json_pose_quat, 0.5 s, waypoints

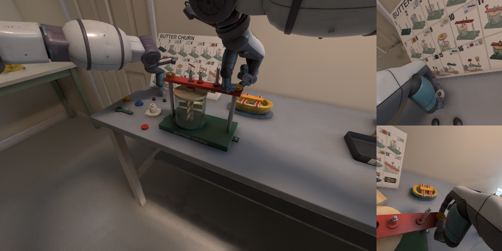R 694 99 185, 1 -1 -100, 83 -56 1, 10, tips 22 37 132, 27 79 134, 9 56 78. L 875 511 22, 0 0 -100, -86 -51 0, 11, tips 21 -35 153, 24 -78 154, 9 -55 84. Base. Camera 261 39 372, 71 36 -61, 45 -89 0
{"right": {"position": [0.694, 0.099, 0.185], "rotation": [0.004, 0.884, 0.468, 0.002], "gripper": 0.010, "thumb": [0.022, 0.037, 0.132], "index": [0.027, 0.079, 0.134], "middle": [0.009, 0.056, 0.078]}, "left": {"position": [0.875, 0.511, 0.022], "rotation": [0.002, -0.868, 0.497, 0.001], "gripper": 0.011, "thumb": [0.021, -0.035, 0.153], "index": [0.024, -0.078, 0.154], "middle": [0.009, -0.055, 0.084]}, "base": [0.000, 0.000, 0.000]}

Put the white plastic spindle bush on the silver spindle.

{"right": {"position": [0.693, 0.099, 0.185], "rotation": [0.004, 0.889, 0.458, 0.002], "gripper": 0.012, "thumb": [0.022, 0.035, 0.133], "index": [0.027, 0.080, 0.135], "middle": [0.009, 0.056, 0.079]}, "left": {"position": [0.874, 0.511, 0.041], "gripper": 0.000, "thumb": [0.022, -0.045, 0.150], "index": [0.025, -0.068, 0.151], "middle": [0.009, -0.055, 0.079]}}
